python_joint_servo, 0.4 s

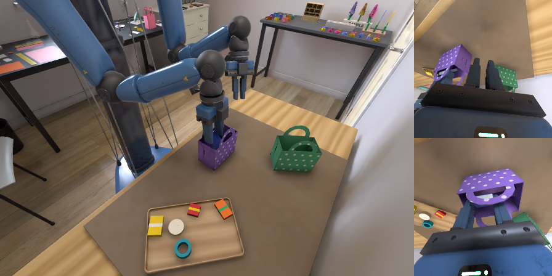R joints -28 17 98 -4 -110 27, 497 -10 120, 11 -1 -99, 2 100 -1, 42. L joints 5 -1 126 18 -107 -38, 460 186 160, 31 -27 -91, 65 76 0, 16. Torso joints 715. Base. Camera 768 -385 552, -45 56 -69, 77 64 2
right.servo_j([-0.487, 0.293, 1.711, -0.062, -1.911, 0.478])
right.gripper.move(0.042)
left.servo_j([0.094, -0.019, 2.191, 0.311, -1.860, -0.670])
left.gripper.move(0.016)
torso.move(0.715)
base.move(0.000, 0.000, 0.000)

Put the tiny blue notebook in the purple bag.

right.servo_j([-0.455, 0.336, 1.533, 0.000, -1.871, 0.471])
right.gripper.move(0.040)
